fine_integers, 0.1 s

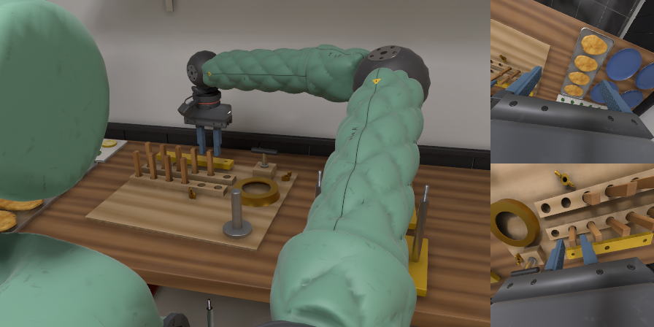R 917 14 94, 0 0 -100, 20 98 0, 30. L 697 377 316, 0 0 -100, 0 100 0, 110. Camera -158 -247 582, 89 14 -43, 15 -99 -2
91727,1361,9382,3121,31221,71,2998,69702,37694,31613,-12,-31390,8,11000

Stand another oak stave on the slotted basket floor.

91755,1357,9330,3117,31205,-76,0,69659,37706,31638,-16,-31389,18,11000
